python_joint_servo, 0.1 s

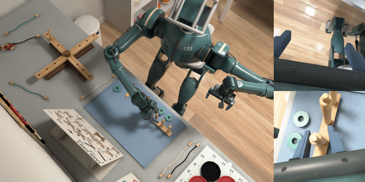R joints 84 14 -94 82 -68 55 134, 450 110 868, -16 60 -79, 97 25 0, 34. L joints 125 91 -90 135 -63 114 -130, 248 343 1030, -1 0 -100, 0 -100 0, 110. Torso joints 322. Base. Camera 1019 303 2370, -38 -23 -89, -57 82 3
right.servo_j([1.473, 0.241, -1.642, 1.427, -1.189, 0.955, 2.336])
right.gripper.move(0.034)
left.servo_j([2.188, 1.582, -1.575, 2.357, -1.102, 1.998, -2.261])
left.gripper.move(0.110)
torso.move(0.322)
base.move(0.000, 0.000, 0.000)

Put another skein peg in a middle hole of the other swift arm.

right.gripper.move(0.008)
